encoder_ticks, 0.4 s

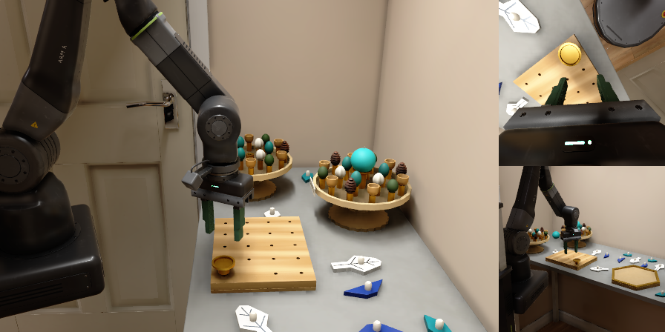R joints 18 33 108 2 38 -61, 402 -175 98, 1 2 -100, -65 76 1, 53. Torso joints 469. Base. Camera 149 -915 559, 35 85 -39, 92 -39 -1
2254,2427,3281,2073,2479,1360,53,469,0,0,2048

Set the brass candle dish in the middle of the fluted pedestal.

2324,2465,3278,2054,2446,1322,53,470,0,0,2048
